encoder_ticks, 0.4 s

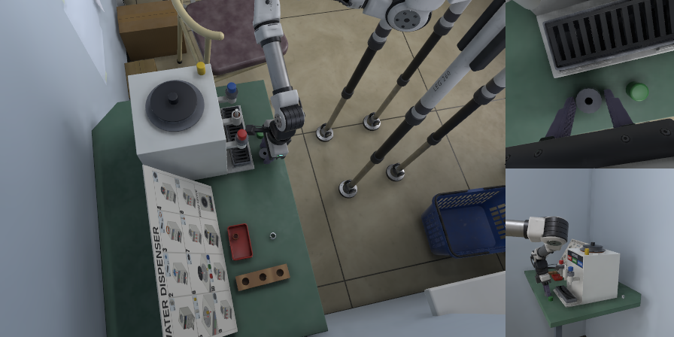R joints 35 91 -117 122 -117 68 -80, 637 140 16, 20 -3 -98, -10 -99 1, 46. Torso joints 675. Base. Camera 868 558 1121, -15 -32 -94, -95 30 5
2445,3086,714,3432,720,2825,1138,46,675,0,0,2048

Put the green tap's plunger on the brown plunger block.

2462,3132,762,3461,779,2842,1124,46,675,0,0,2048
